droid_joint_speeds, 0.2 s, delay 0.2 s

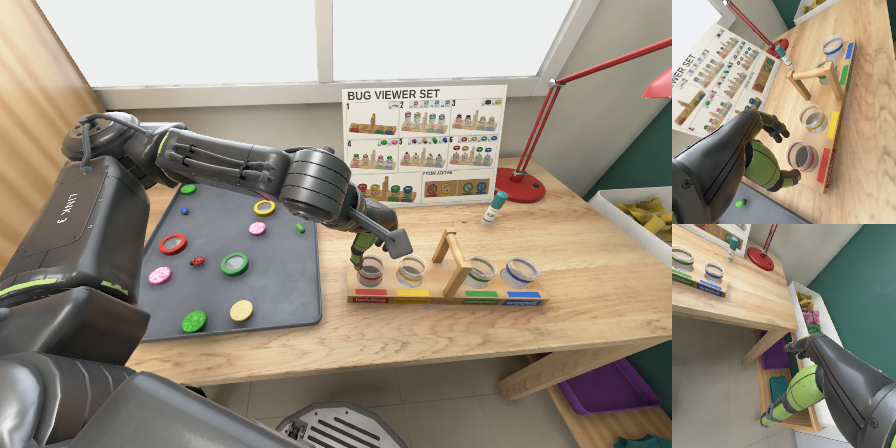R joints -36 58 99 132 94 -115 16, 195 -467 919, 0 0 -100, 99 -14 0, 96, tips 15 -12 123, 21 106 124, 4 106 125, -13 107 122, -28 104 102. L joints 99 42 -87 134 67 -77 70, 382 61 839, 1 0 -100, -90 44 -1, 52, tips 15 -13 125, 24 -80 126, 6 -79 126, -10 -42 58, -22 -41 53. Torso joints 220. Base. Head 20 45. Camera 96 26 1192, 67 24 -71, 34 -94 0

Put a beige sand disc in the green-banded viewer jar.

[0.00, -0.01, -0.01, 0.00, -0.01, 0.01, -0.01, 0.00, 0.000, 0.000, 0.000, 0.000, 0.000, 0.000, 0.000, 0.000, 0.000, 0.000, 0.000, 0.000, 0.000, 0.000, 0.000, 0.11, 0.55, -0.09, 0.00, -0.03, -0.27, 0.29, 0.45, 0.000, 0.000, 0.000, 0.000, 0.000, 0.000, 0.000, 0.000, 0.000, 0.000, 0.002, 0.009, 0.001, 0.002, 0.009, 0.004, 0.000, 0.000, 0.00, 0.00, 0.00]
